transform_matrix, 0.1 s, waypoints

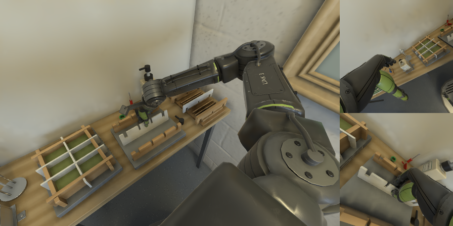R 468 -246 828, -15 2 -99, 99 -6 -15, 2, tips 15 37 124, 23 53 126, 6 53 125, -10 43 56, -22 42 51. L 250 259 1176, 0 0 -100, -100 0 0, 96, tips 15 12 123, 21 -106 124, 4 -106 125, -13 -107 122, -28 -104 102. Base. Head -41 47. Camera 80 -52 1344, 51 -45 -73, -66 -75 0
right matrix: 0.060 0.987 -0.147 0.468 0.998 -0.058 0.021 -0.246 0.012 -0.148 -0.989 0.828; gripper: 0.002; thumb: 0.015 0.037 0.124; index: 0.023 0.053 0.126; middle: 0.006 0.053 0.125; ring: -0.010 0.043 0.056; little: -0.022 0.042 0.051
left matrix: 0.000 -1.000 0.000 0.250 -1.000 0.000 -0.001 0.259 0.001 0.000 -1.000 1.176; gripper: 0.096; thumb: 0.015 0.012 0.123; index: 0.021 -0.106 0.124; middle: 0.004 -0.106 0.125; ring: -0.013 -0.107 0.122; little: -0.028 -0.104 0.102
base: 0.000 0.000 0.000
head: -0.716 0.822

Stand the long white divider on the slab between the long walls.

right matrix: 0.056 0.997 0.051 0.457 0.998 -0.057 0.015 -0.248 0.018 0.050 -0.999 0.825; gripper: 0.001; thumb: 0.017 0.047 0.121; index: 0.022 0.049 0.123; middle: 0.006 0.048 0.122; little: -0.021 0.041 0.051
left matrix: 0.000 -1.000 0.001 0.250 -1.000 0.000 -0.001 0.260 0.001 -0.001 -1.000 1.176
head: -0.713 0.822
